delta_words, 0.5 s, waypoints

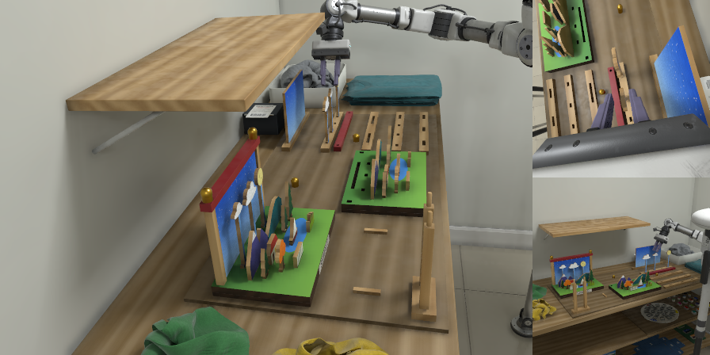R 151 448 1480, -14 86 -49, -96 0 26, 28. Base. Camera 635, -4 45 89, 100 9 0

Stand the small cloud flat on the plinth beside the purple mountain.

R down 27 near 1 tipaway 0
